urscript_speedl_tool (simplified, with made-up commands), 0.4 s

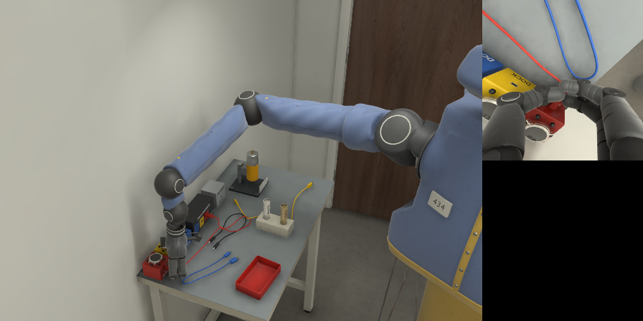R -237 1215 1200, -8 100 1, 19 3 -98, 0, tips 0 -7 156, 15 4 159, -15 10 161. Base. Camera 1243, -1 54 84, 100 2 0

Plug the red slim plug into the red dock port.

speedl(in_tool([0.002, -0.004, 0.003, 0.00, 0.00, 0.00]), a=5)
rq_move(255)
set_thumb([0.000, 0.003, -0.002])
set_index([0.000, -0.004, -0.003])
set_middle([0.000, -0.005, -0.003])
set_base([0.000, 0.000, 0.000])
